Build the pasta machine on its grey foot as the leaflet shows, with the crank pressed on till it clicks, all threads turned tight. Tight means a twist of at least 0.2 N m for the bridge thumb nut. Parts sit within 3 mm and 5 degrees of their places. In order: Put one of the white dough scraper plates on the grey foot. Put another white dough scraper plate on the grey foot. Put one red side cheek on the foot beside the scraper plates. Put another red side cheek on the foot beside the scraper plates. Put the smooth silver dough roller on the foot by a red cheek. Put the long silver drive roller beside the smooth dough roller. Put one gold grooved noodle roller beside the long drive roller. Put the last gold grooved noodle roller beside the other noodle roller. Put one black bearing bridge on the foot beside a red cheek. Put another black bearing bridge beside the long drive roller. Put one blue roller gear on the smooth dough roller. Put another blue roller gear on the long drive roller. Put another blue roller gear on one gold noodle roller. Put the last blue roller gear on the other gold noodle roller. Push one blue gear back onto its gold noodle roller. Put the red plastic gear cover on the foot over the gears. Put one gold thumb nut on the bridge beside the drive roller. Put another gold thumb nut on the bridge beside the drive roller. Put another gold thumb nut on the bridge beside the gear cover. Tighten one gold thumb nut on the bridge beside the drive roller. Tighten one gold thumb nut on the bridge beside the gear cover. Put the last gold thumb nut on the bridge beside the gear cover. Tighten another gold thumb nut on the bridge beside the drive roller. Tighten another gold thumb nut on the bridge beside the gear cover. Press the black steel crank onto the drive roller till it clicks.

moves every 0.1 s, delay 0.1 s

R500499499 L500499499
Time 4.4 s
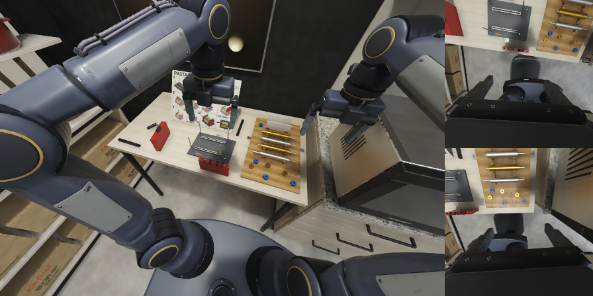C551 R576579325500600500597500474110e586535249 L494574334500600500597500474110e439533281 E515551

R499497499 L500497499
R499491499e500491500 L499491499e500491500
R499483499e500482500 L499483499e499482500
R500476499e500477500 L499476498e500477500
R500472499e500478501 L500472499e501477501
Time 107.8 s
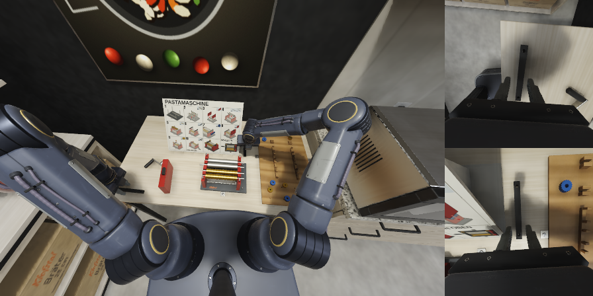C554 R536676375503596527600498494029e584569324 L384678315500600500510500599036e410549291 E497555

hold
hold
hold
hold
R501507499
R501515499
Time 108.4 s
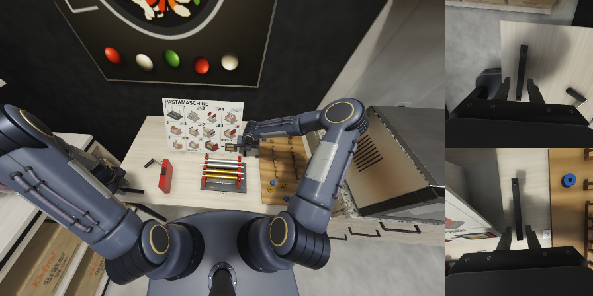C554 R536679375502597526600500491029e584572325 L384678315500600500510500599036e410549291 E497555

R500518499500499500500
R500514499
R500507499
R500502499500500500471
hold
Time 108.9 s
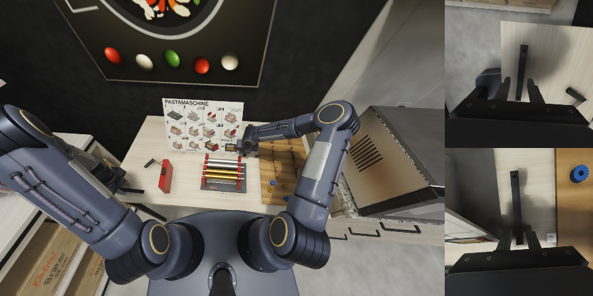C554 R536685375502597526600500492029e583575328 L384678315500600500510500599036e410549291 E497555

hold
R501499500
hold
hold
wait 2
R500497499
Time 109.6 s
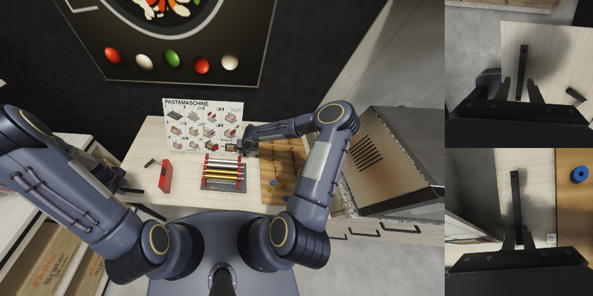C554 R536685375502597526600500492015e583575328 L384678315500600500510500599036e410549291 E497555

R500487498
R500476495
R498465488e506478484
R495459479e505474479
R493458473
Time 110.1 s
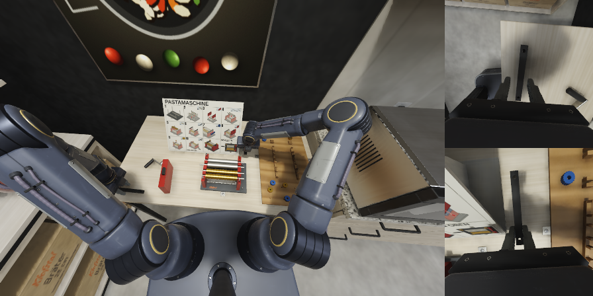C554 R535674372502597526600500492015e584570324 L384678315500600499510500599036e410549291 E497555

R491460469
R491461467
R491461466
R491466464
R490471460e500478471
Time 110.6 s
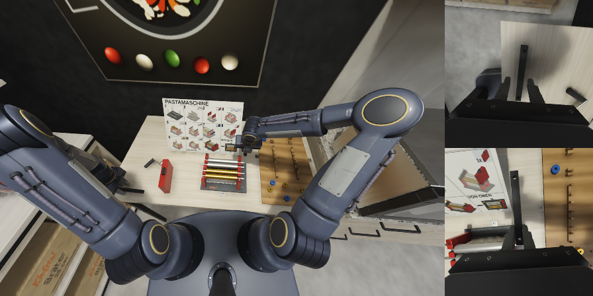C554 R530651354502596526600500492015e584550305 L384678315500600499510500599036e411549291 E497555

R489477455e499481473
R488484454
R488491453
R489498455
R491507465
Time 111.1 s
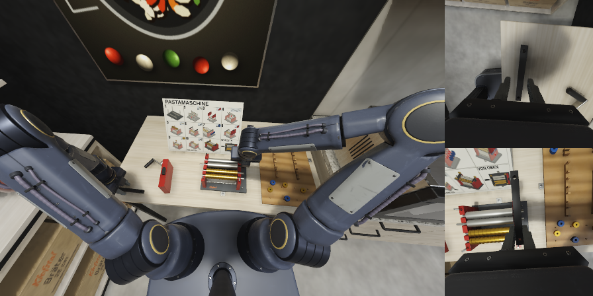C554 R524644330503596526600499492015e582541293 L384678315500600500510500599036e411549291 E497555

R495515478
R497520489
R499518496
R500511498
hold
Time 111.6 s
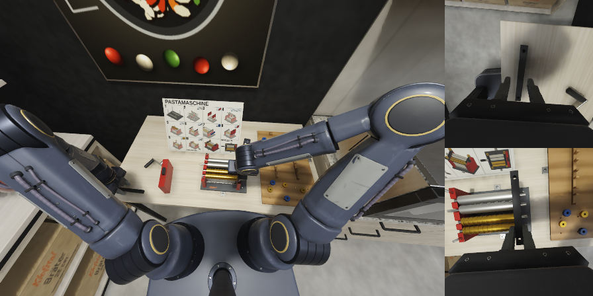C554 R522653324502597525600500492015e578544299 L385678315500600499510500599036e411549291 E497555

R501500499
hold
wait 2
R501501499
R500504499
R500505499
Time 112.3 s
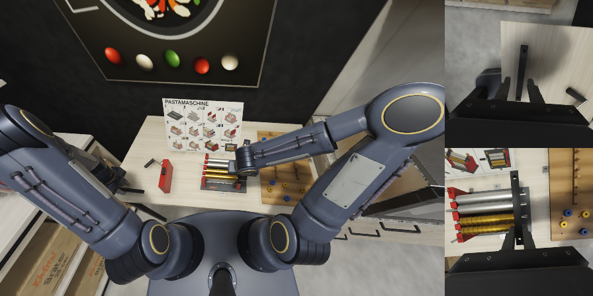C554 R522653324502597526600500492015e578544301 L384678315500600500510500599036e410549291 E497555

R501505499
R501505499
R501505498
R501505499e501505508
R501505499
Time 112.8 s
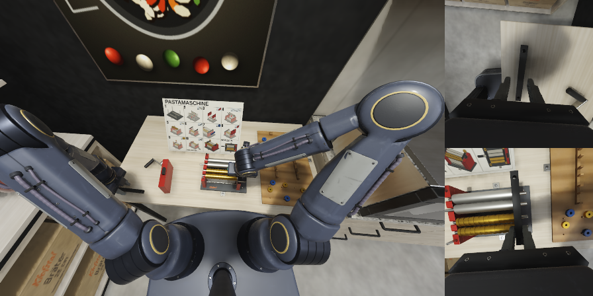C554 R522656324502597526600500492015e577546304 L385678315500600500510500599036e411549291 E497555

R501505499
R500505499
R500505499
R501505499
R501505499
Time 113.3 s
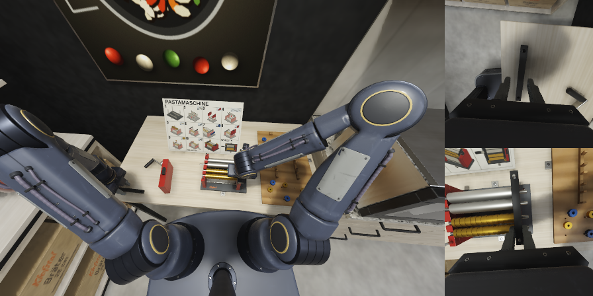C554 R522659324502597526600500492015e576548307 L385678315500600500510500599036e411549291 E497555

R501505499
hold
hold
R501501499500500500510 L500505501
R501500499500500500508 L500511503500501500500
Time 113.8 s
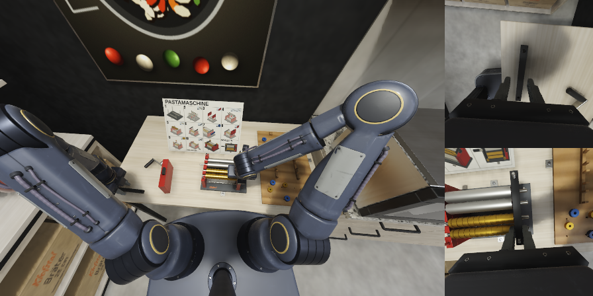C554 R522661324502597526600500492015e576548308 L385678315500600500510500599036e410549291 E497555

L500513503
L500511501
L501510500
R500497499 L501509499501499500500
R501486499 L500505499
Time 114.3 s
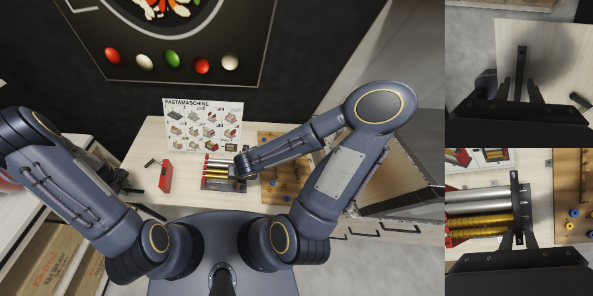C554 R522661324502597526600500492023e576548308 L384685316500600499511500599036e407554296 E497555

R505476499500501500511 L501502499500500500464
R519480499498506501500 L501499499
R534493500497512502500
R544506501496516503500
R549513501495518503500
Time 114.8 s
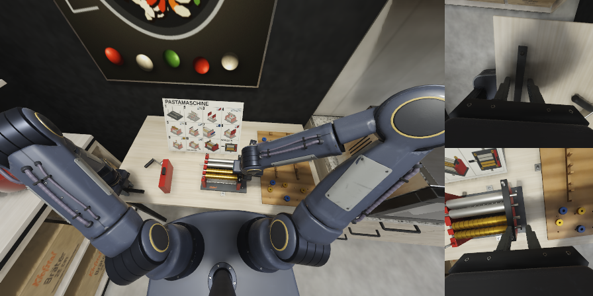C554 R529654324503597523599501484034e582543295 L384686316501600500510500599036e407555296 E497555

R549516498495519503500
R548517495495519503500e516503485
R546517491495519502500
R545518487495518502500 L501497499
R542518481495518503500 L502487499
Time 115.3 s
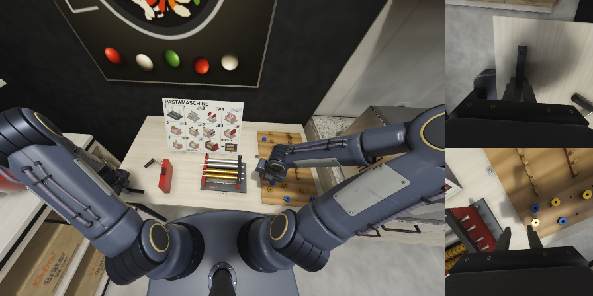C554 R556663322504599512586503448034e591543284 L384686316500600500510500599015e407554296 E497555

R541519476495519503500 L505475500500502500500
R539519472496519502500 L515468503500508500500
R536518470496517502500 L526468505500513500500
R529515474496514502500 L533471506500517500500
R522511480497511501500 L536474507500518500500
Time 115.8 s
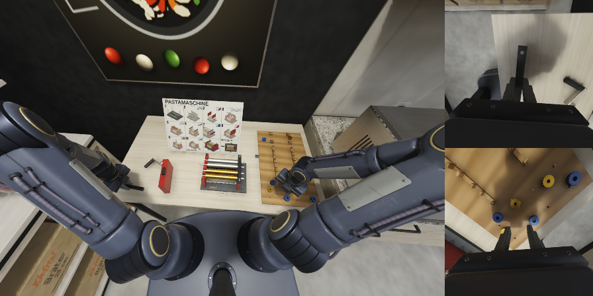C554 R577673309501600502564501423034e596544280 L392672318500600500524500597015e417543288 E497555

R512506489498506500500 L537475508500518500500
R504501496499502500500 L536475508500518500500
L537475508500519500500
L538474507500519499500
L538475507500519499500
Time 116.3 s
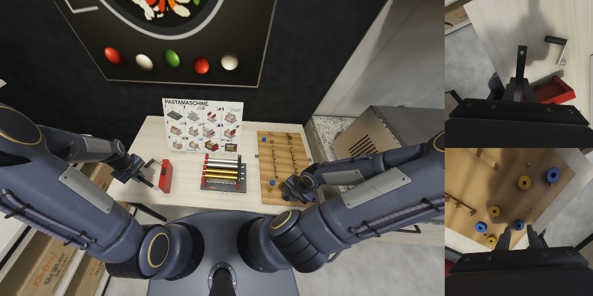C554 R581676306500600500558500419034e597545279 L412659323499600500555500583015e425536277 E497555

L537476507500518500500
L539478508500519500500
L539481508500518500500
L540485509500518499500
L541489509500518499500
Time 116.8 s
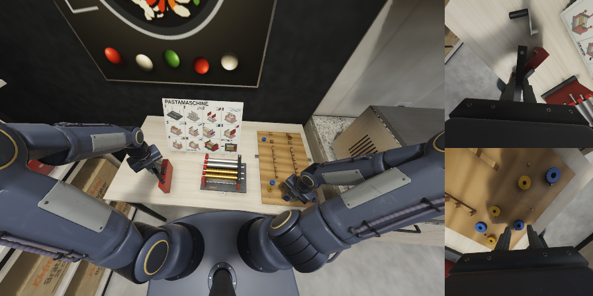C554 R581676306500600500558500419034e597545279 L432647327499600500580500560015e428533272 E497555

L541492508500519500500
L543495508500519500500
L543498509500518499500
L544499509500518499500
L545499509500519500500
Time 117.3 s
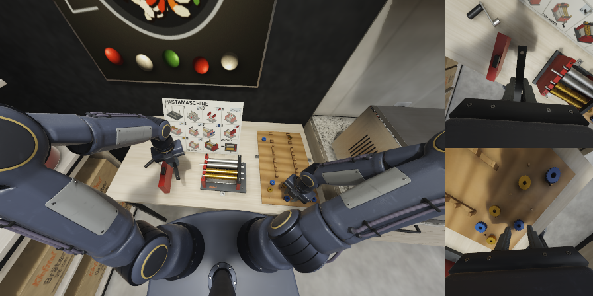C554 R581676306500600500558500419034e597545279 L452645332500600500595500533015e433533277 E497555

L544499509500519500500
L543500509501518499500
R499500499 L539502508501517499500
L529507506500513500500
L518513503500508500500
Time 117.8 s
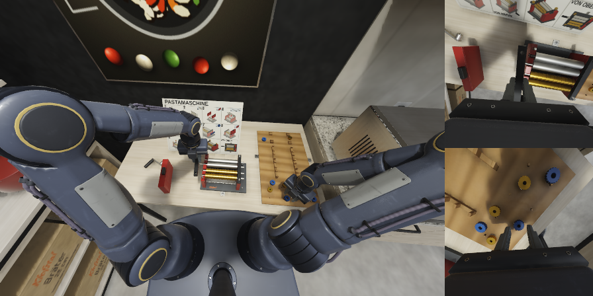C554 R581676306500600500558500419034e597545279 L477646337500600500600500496015e445536289 E497555

L508518501
L502519499
L499512499
hold
L499499499
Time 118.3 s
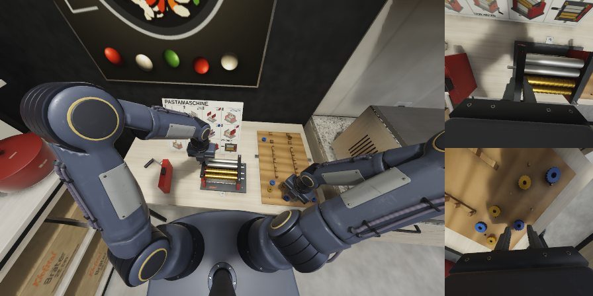C554 R581676305500600500558500419034e597545279 L481653338500600500600500492015e448539294 E497555

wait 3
R499499499
R498499499 L498500499
hold
L499499499
hold
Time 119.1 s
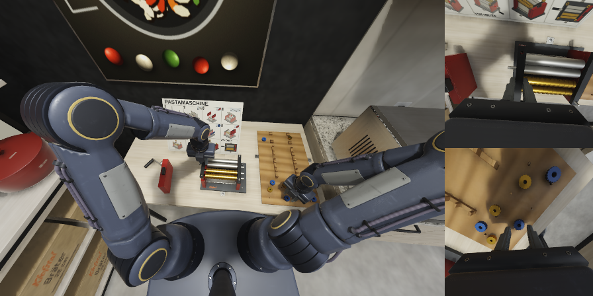C554 R580676305500600500558500419034e597545279 L480653338500600500600500492015e448539294 E497555

hold
L499501499
L499503500
L499504500
L500504500
L500505499
L499505499
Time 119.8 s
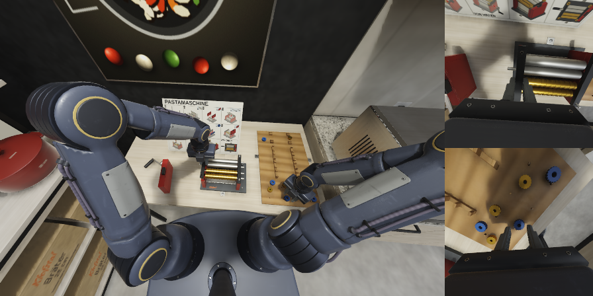C554 R580676306500600500558500419034e597545279 L481655338500600500600500492015e449540295 E497555

L499505499
L499505499
L499505499
L499505499
L499505499
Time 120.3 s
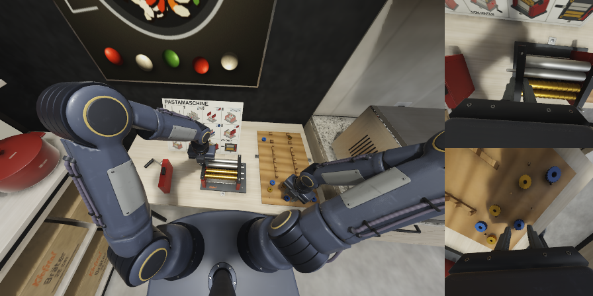C554 R580676306500600500558500419034e597545279 L480658338500600500600500492015e450541297 E497555

L499505499
L499505499
L500505499
L500504499
hold
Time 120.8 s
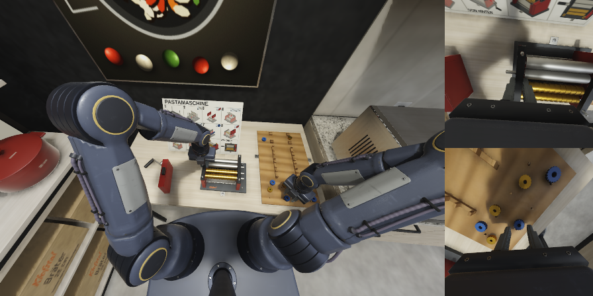C554 R580676306500600500558500419034e597545279 L481661338500600500600500492015e451542299 E497555

hold
R499508499 L499500499500501500510
R499517498e512515517 L499500499500501500508
R499519498e513517519
R499515499
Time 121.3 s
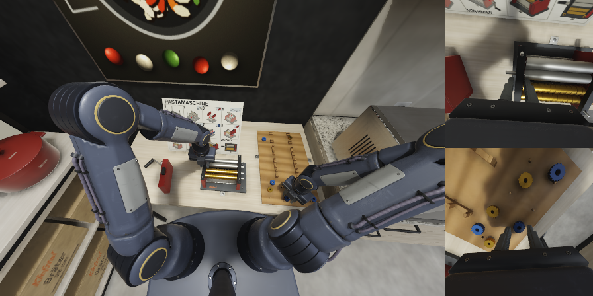C554 R580681305500600500558500419034e601550285 L480661338500600500600500491024e451542299 E497555

R499507499
R499502499500500500466 L499497498
L498487498
R500499499 L495476498500499499509
L480475497500498499500
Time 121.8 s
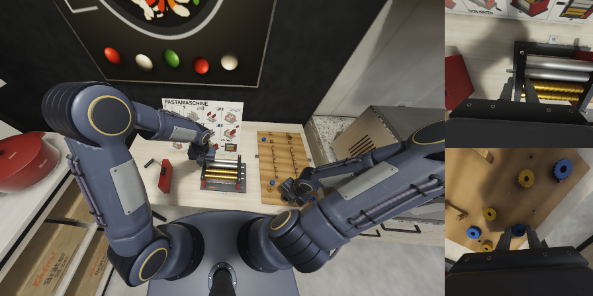C554 R580683305500600500558500419025e602552287 L480656338500600500600500492023e448540295 E497555

L464482494500497500500
L453491492500496500500
L449497491500495500500
L448501491500495500500
R499497499 L447502491500495500500
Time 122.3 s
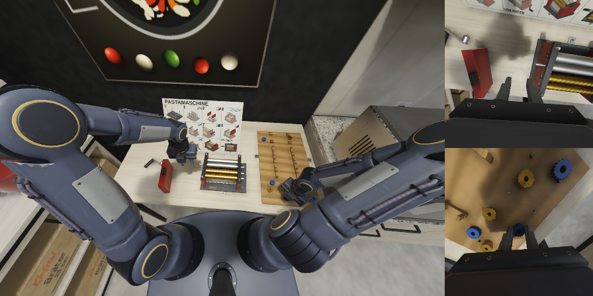C554 R580683305500600500558500419024e602552287 L456652335501600500600499499032e435536285 E497555

R499486500 L448501491500495501500
R498475501501500500500 L450501492500495501500
R492475504503498505500 L459501493500496500500
R487480509506495510500 L469501494500497500500
R484487514508493514500 L483500497
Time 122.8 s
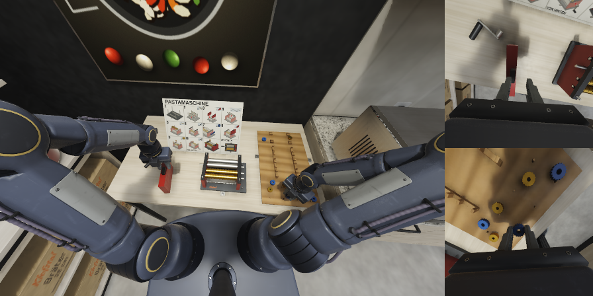C554 R578674308493600504560507421024e597544276 L433653331501600500600499507032e426536279 E497555

R483492515508492515500
R481495516509492516500
R481496516509493516500
R481495515509493516500
R481494515509492516500e536532481
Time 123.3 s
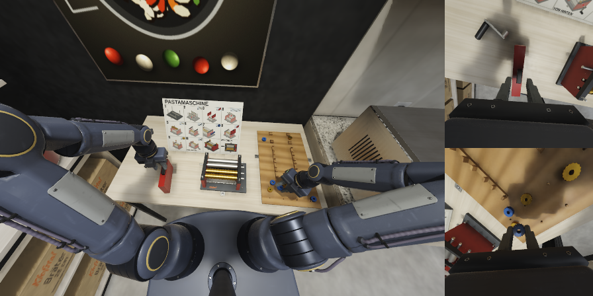C554 R568670316465592516564536432024e609552268 L432653331500600500600500507032e426536279 E497555

R480494515510492516500e536537481
R481494516510493516500e534541484
R481494515509493515500e530543487
R481493514509493515500
R481493514509493515500
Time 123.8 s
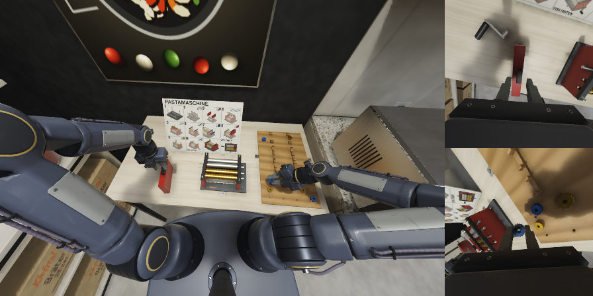C554 R558667325438575523558564450024e625573260 L432653331500600500600500507032e426536279 E497555

R482493514509493515500
R482493513509492515500
R481493513509492516500
R481492514509493516500
R482492514509493515500
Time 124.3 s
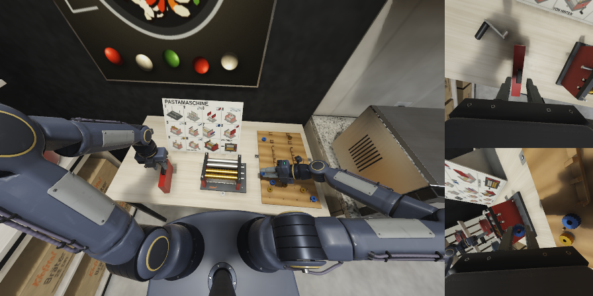C554 R548664333416550523542585469024e634600259 L432653331500600500600500507032e426536279 E497555

R482492513509493515500
R482492512508493515500
R483492512508493515500
R483492512509492515500
R484493511509492515500
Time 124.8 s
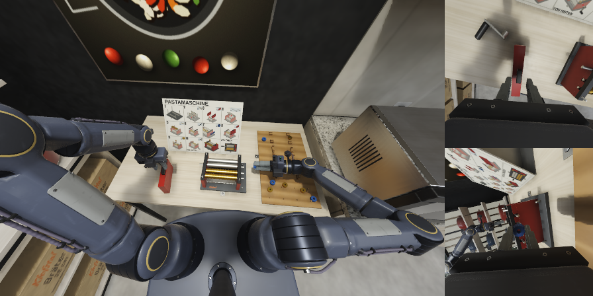C554 R539660340404521517519597488024e634626265 L432653331500600500600500507032e426536279 E497555

R485495511509493515500
R487499508507495512500e486541513
R489504506505496509500e487533511
R490512504503497505500
R492517502
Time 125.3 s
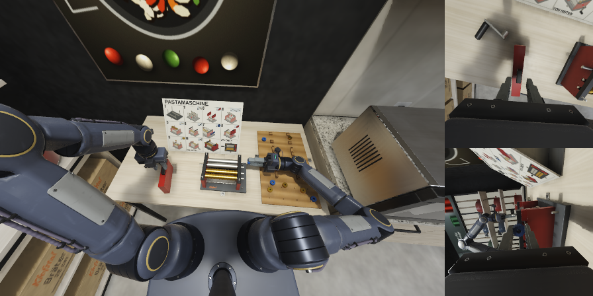C554 R533661344400500508500600500024e628645272 L432653331500600500600500507032e426536279 E497555

R496511500500500500500
R499504500
hold
hold
hold
R497499498
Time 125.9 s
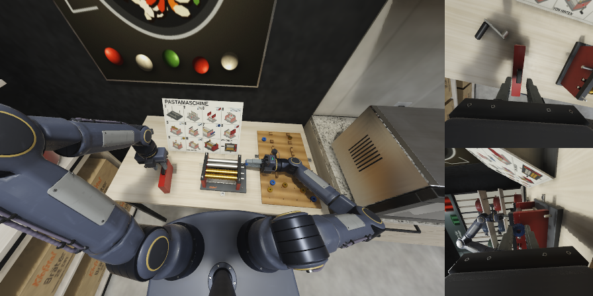C554 R532665345400500508500600500024e627647273 L432653331500600500600500507032e426536279 E497555

R495499498
R494499499
R494499500
R494499500
R494500500
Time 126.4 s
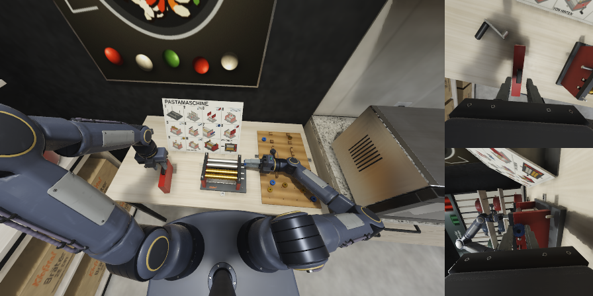C554 R529664345400500508500600500024e626647274 L432653331500600500600500507032e426536279 E497555

R494500500
R494500500
R494500500
R494500500
hold
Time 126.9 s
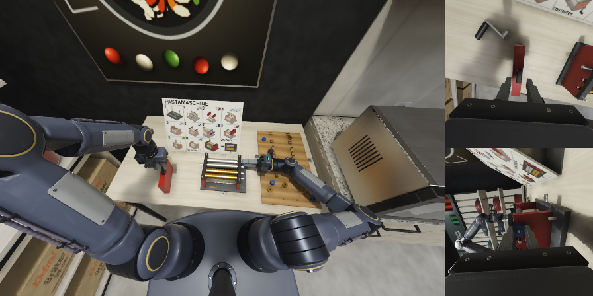C554 R526664345400500508500600500024e626648276 L432653331500600500600500507032e426536279 E497555

hold
hold
R500500499500500500510
R500500499500500500508
hold
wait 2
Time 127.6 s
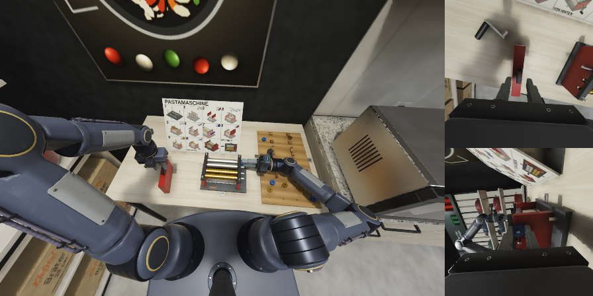C554 R526665345400499508499600500032e626648276 L432653331500600500600500507032e426536279 E497555

hold
R500499499
R502499499
R512499498500500499500
R524500495500501497503
R530502491498503492500
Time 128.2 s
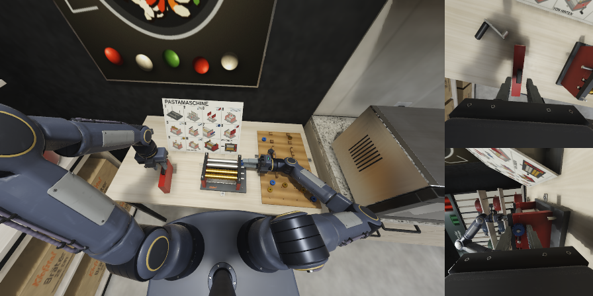C554 R528665345400500508500600500032e626647275 L432653331500600500600500507032e426536278 E497555

R530504487495504486500e516464478
R529506484494504483500
R529506484494504483500
R531506484494505482500
R531505484494505482500
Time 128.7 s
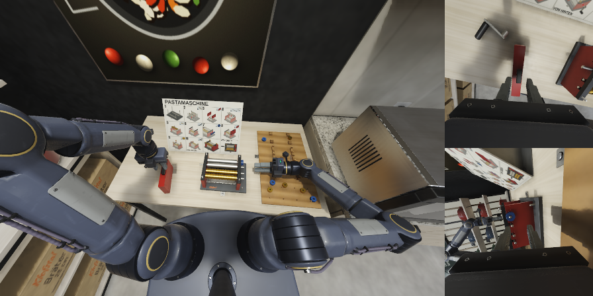C554 R544667339404524514523597491035e634629264 L432653331500600500600500507032e426536279 E497555

R530505484493504483500
R530505484493504483500
R531505483494505483500e496455486
R531505483494505483500e494457485
R532504483494504482500
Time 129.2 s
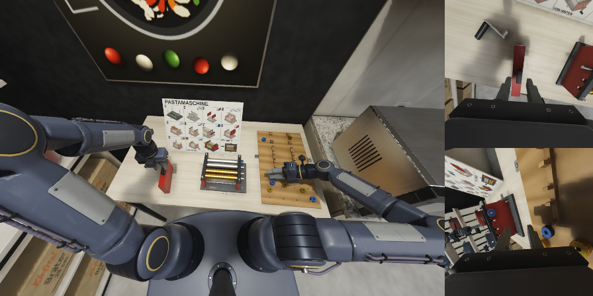C554 R563671330420558517553581475035e634598254 L432653331500600500600500507032e426536279 E497555

R532504483494504482500
R533504483494505482500
R532504483494505483500
R533504483494505482500
R532503483494504483500
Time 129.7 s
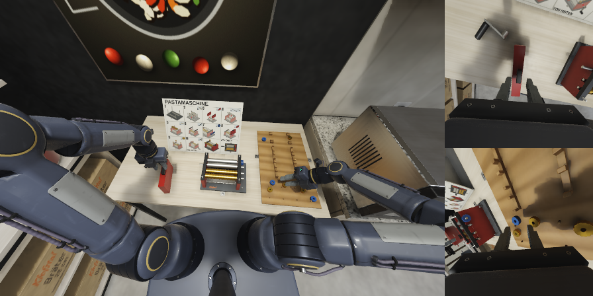C554 R580673321445582515573556462035e626575252 L432653331500600500600500507032e426536279 E497555

R533503482493504483500e482468504
R533503482494505483500e481471505
R533503482494505482500e480471508
R533502482494505482500e480474511
R533501482494505482500e481477513
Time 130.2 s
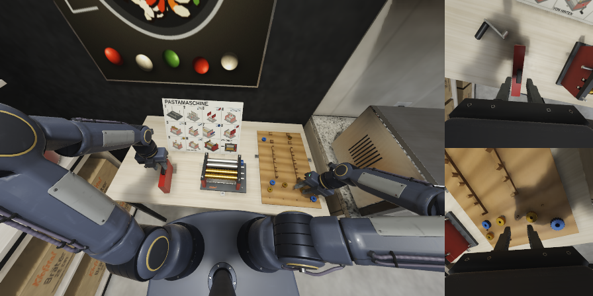C554 R598675312474596508583526450035e616559256 L432653331500600500600500507032e426536279 E497555

R532501483494504483500
R526501486495503486500
R519500489496503490500
R511499493498502494500
hold
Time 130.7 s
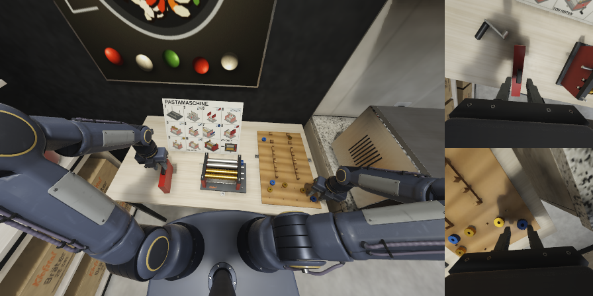C554 R612676305499600500582501443035e610552261 L432653331500600500600500507032e426536279 E497555

hold
hold
R499509499
R499517498
R499519498
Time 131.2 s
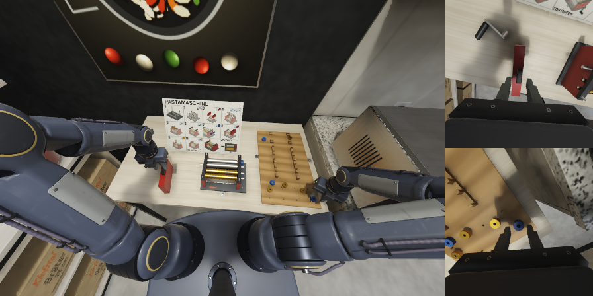C554 R612678305500600500582500443035e612555262 L432653331500600500600500507032e426536279 E497555

R499515499500499500500
R499508499
R500502499500500500465
hold
hold
hold
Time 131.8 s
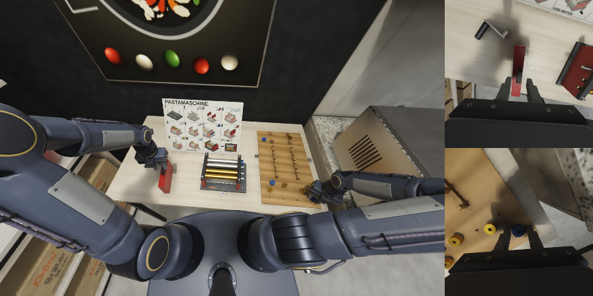C554 R612684304500600500583500444035e615558264 L432653331500600500600500507032e426536279 E497555

hold
hold
hold
hold
R499497500
R499485500
